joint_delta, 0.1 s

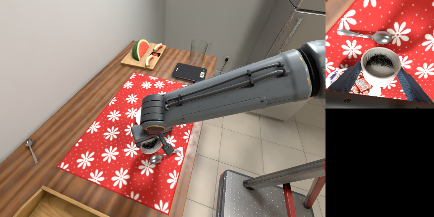R joints -9 40 84 -19 48 67, 789 44 79, 19 -21 -96, 74 68 0, 87. Torso joints 528. Camera 650 326 636, 20 -63 -75, -94 -33 3

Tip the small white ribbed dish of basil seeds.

R481491532428470571490
